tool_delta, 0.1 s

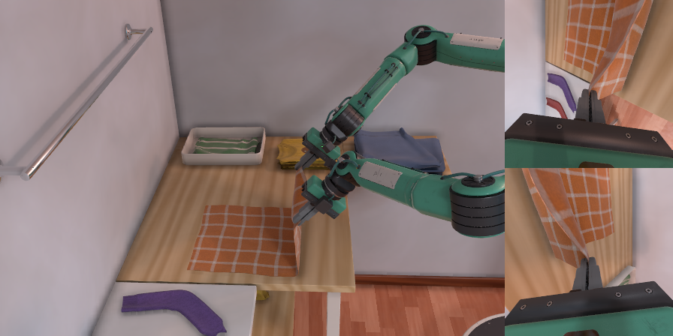R 96 854 1420, -66 75 7, -75 -66 8, 2. L 74 854 1153, -66 75 7, 74 66 -8, 2. Base. Camera 1807, -3 51 86, 100 6 0

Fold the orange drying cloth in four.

R500529500516500500498 L500471500485500500498 B500500500
